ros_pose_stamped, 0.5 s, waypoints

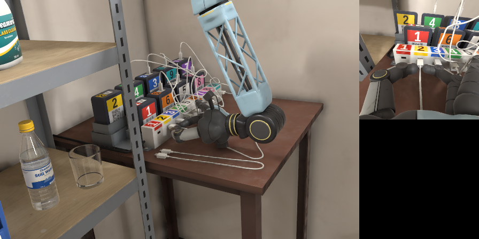R 675 -86 44, 97 -11 -19, -11 -99 3, 8, tips 0 -14 158, 30 124 158, 0 18 160, -30 126 155. Base. Camera 191 822 484, 43 -82 -37, -90 -43 -9
pose: {position: {x: 0.6751, y: -0.0863, z: 0.0440}, orientation: {x: 0.772, y: -0.032, z: 0.633, w: 0.048}}
gripper: {position: 0.0084}
thumb: {thumb_x: 0.0000, thumb_y: -0.0141, thumb_z: 0.1576}
index: {index_x: 0.0303, index_y: 0.1240, index_z: 0.1577}
middle: {middle_x: 0.0000, middle_y: 0.0176, middle_z: 0.1599}
ring: {ring_x: -0.0303, ring_y: 0.1264, ring_z: 0.1553}
base: {forward: 0.0000, left: 0.0000, turn_left: 0.000}

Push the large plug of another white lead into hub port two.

pose: {position: {x: 0.6819, y: -0.0869, z: 0.0445}, orientation: {x: 0.771, y: -0.031, z: 0.634, w: 0.047}}
gripper: {position: 0.0000}
thumb: {thumb_x: 0.0000, thumb_y: -0.0015, thumb_z: 0.1492}
index: {index_x: 0.0303, index_y: 0.1240, index_z: 0.1578}
middle: {middle_x: 0.0000, middle_y: -0.0031, middle_z: 0.1478}
ring: {ring_x: -0.0303, ring_y: 0.1259, ring_z: 0.1557}
base: {forward: 0.0001, left: 0.0000, turn_left: 0.000}
